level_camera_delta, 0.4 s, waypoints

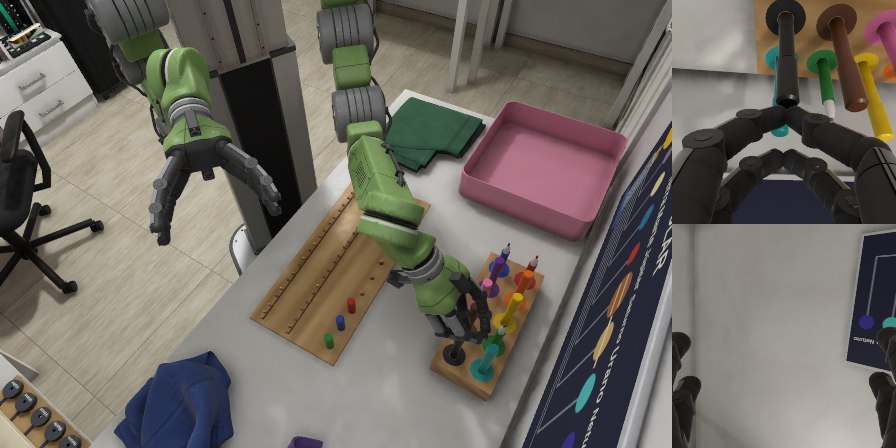R -187 449 363, 33 21 -92, 93 10 35, 126, tips 18 -74 147, 18 74 147, -18 74 147, -18 -74 147. L 168 695 302, 52 81 -28, 49 -1 87, 0, tips 18 7 147, 18 -5 146, -18 -6 147, -18 6 147. Base. Camera 1634, -6 80 60, 100 7 0

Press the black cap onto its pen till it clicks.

R499500501r500500500 L500524501500500500500t501489495i500516493m500519491r500481491 B500500500
